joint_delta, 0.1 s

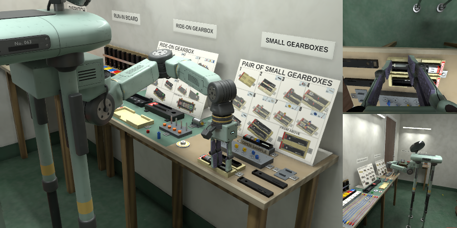R joints -18 101 87 121 80 83 76, 524 -300 37, 0 -7 -100, -1 100 -7, 38. Torso joints 608. Base. Camera -265 -985 628, 59 71 -37, 77 -64 -1

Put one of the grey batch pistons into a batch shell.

R503504497496494505501500 B500500500
